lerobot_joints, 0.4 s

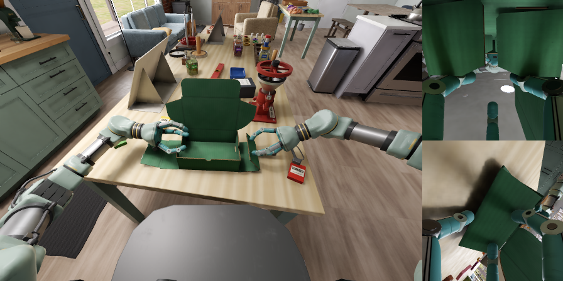R joints 80 58 -97 95 -54 56 85, 495 -181 831, 4 83 -56, 3 56 83, 64, tips 0 -40 146, 35 20 147, -35 20 147. L joints 45 40 -43 83 -69 82 18, 506 99 881, -7 -99 -13, 86 0 -50, 59, tips 0 38 146, 32 -19 147, -33 -19 146. Torso joints 261. Base. Head 0 47. Camera 104 -2 1297, 68 0 -73, 0 -100 0
{"right_j1.pos": 79.7, "right_j2.pos": 58.5, "right_j3.pos": -97.3, "right_j4.pos": 94.5, "right_j5.pos": -54.3, "right_j6.pos": 56.2, "right_j7.pos": 85.1, "right_grip.pos": 45, "right_thumb_x.pos": 0.0, "right_thumb_y.pos": -39.6, "right_thumb_z.pos": 146.1, "right_index_x.pos": 34.7, "right_index_y.pos": 19.9, "right_index_z.pos": 147.0, "right_middle_x.pos": -34.6, "right_middle_y.pos": 19.7, "right_middle_z.pos": 146.9, "left_j1.pos": 44.8, "left_j2.pos": 40.2, "left_j3.pos": -43.5, "left_j4.pos": 83.3, "left_j5.pos": -68.9, "left_j6.pos": 81.6, "left_j7.pos": 18.1, "left_grip.pos": 41, "left_thumb_x.pos": 0.0, "left_thumb_y.pos": 37.6, "left_thumb_z.pos": 146.5, "left_index_x.pos": 31.7, "left_index_y.pos": -18.5, "left_index_z.pos": 146.7, "left_middle_x.pos": -32.6, "left_middle_y.pos": -18.7, "left_middle_z.pos": 146.2, "t1.pos": 261.3, "forward.pos": 0.0, "left.pos": 0.0, "turn_left.pos": 0.0, "pan.pos": -0.1, "tilt.pos": 46.9}

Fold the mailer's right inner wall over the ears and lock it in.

{"right_j1.pos": 84.7, "right_j2.pos": 56.5, "right_j3.pos": -98.7, "right_j4.pos": 98.5, "right_j5.pos": -57.6, "right_j6.pos": 53.5, "right_j7.pos": 94.9, "right_grip.pos": 43, "right_thumb_x.pos": 0.0, "right_thumb_y.pos": -35.6, "right_thumb_z.pos": 145.3, "right_index_x.pos": 30.6, "right_index_y.pos": 17.8, "right_index_z.pos": 145.4, "right_middle_x.pos": -29.6, "right_middle_y.pos": 17.2, "right_middle_z.pos": 145.5, "left_j1.pos": 43.2, "left_j2.pos": 39.8, "left_j3.pos": -43.3, "left_j4.pos": 82.9, "left_j5.pos": -68.8, "left_j6.pos": 81.2, "left_j7.pos": 16.0, "left_grip.pos": 53, "left_thumb_x.pos": 0.0, "left_thumb_y.pos": 39.1, "left_thumb_z.pos": 146.7, "left_index_x.pos": 56.3, "left_index_y.pos": -16.8, "left_index_z.pos": 145.2, "left_middle_x.pos": -32.9, "left_middle_y.pos": -18.8, "left_middle_z.pos": 146.3, "t1.pos": 260.9, "forward.pos": 0.0, "left.pos": 0.0, "turn_left.pos": 0.0, "pan.pos": -0.1, "tilt.pos": 46.9}
